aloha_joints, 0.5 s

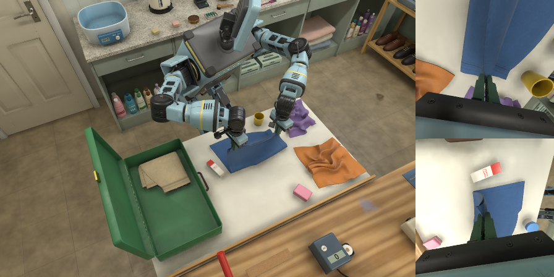R joints 152 48 -112 98 -70 88 -40, 531 -275 157, 0 1 -100, -100 6 0, 4. L joints 142 4 -113 74 -65 76 -33, 562 -8 79, 0 -1 -100, -100 9 0, 4. Torso joints 320. Base. Camera 1049 -794 1240, -47 34 -81, 61 79 -3
[2.473, 0.070, -1.973, 1.284, -1.136, 1.319, -0.568, 0.04, 2.661, 0.829, -1.952, 1.710, -1.230, 1.533, -0.698, 0.03, 0.320, 0.000, 0.000, 0.000]

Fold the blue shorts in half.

[2.472, 0.083, -1.979, 1.330, -1.147, 1.298, -0.538, 0.05, 2.661, 0.884, -1.960, 1.838, -1.256, 1.505, -0.592, 0.05, 0.320, 0.000, 0.000, 0.000]
